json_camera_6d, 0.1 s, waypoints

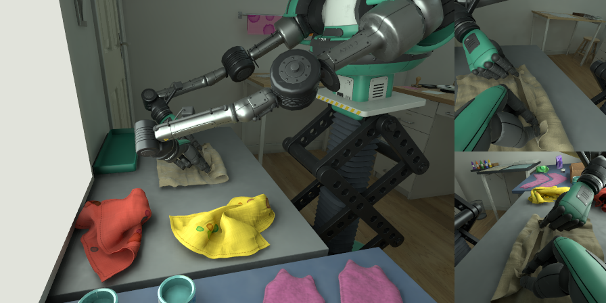R -97 -15 907, 63 64 44, 22 39 -89, 0, tips 16 39 125, 19 53 126, 6 45 62, -10 43 56, -22 42 51. L -60 45 771, 64 64 43, 21 39 -90, 0, tips 15 -38 125, 18 -51 126, 7 -45 63, -10 -43 56, -22 -42 51. Base. Camera 1089, 2 -92 -39
{"right": {"position": [-0.097, -0.015, 0.907], "rotation": [0.741, -0.664, -0.105, 0.222, 0.389, -0.894], "gripper": 0.000, "thumb": [0.016, 0.039, 0.125], "index": [0.019, 0.053, 0.126], "middle": [0.006, 0.045, 0.062], "ring": [-0.010, 0.043, 0.056], "little": [-0.022, 0.042, 0.051]}, "left": {"position": [-0.060, 0.045, 0.771], "rotation": [0.742, -0.661, -0.113, 0.212, 0.392, -0.895], "gripper": 0.000, "thumb": [0.015, -0.038, 0.125], "index": [0.018, -0.051, 0.126], "middle": [0.007, -0.045, 0.063], "ring": [-0.010, -0.043, 0.056], "little": [-0.022, -0.042, 0.051]}, "base": [0.000, 0.000, 0.000]}

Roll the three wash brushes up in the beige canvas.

{"right": {"position": [-0.098, -0.014, 0.907], "rotation": [0.743, -0.661, -0.104, 0.222, 0.390, -0.894], "gripper": 0.000, "thumb": [0.017, 0.057, 0.119], "index": [0.019, 0.036, 0.119], "middle": [0.006, 0.044, 0.063], "ring": [-0.011, 0.043, 0.056], "little": [-0.021, 0.041, 0.051]}, "left": {"position": [-0.061, 0.047, 0.771], "rotation": [0.744, -0.659, -0.111, 0.211, 0.390, -0.896], "gripper": 0.000, "thumb": [0.017, -0.057, 0.118], "index": [0.020, -0.034, 0.119], "middle": [0.007, -0.044, 0.063], "ring": [-0.010, -0.042, 0.056], "little": [-0.021, -0.042, 0.051]}, "base": [0.000, 0.000, 0.000]}
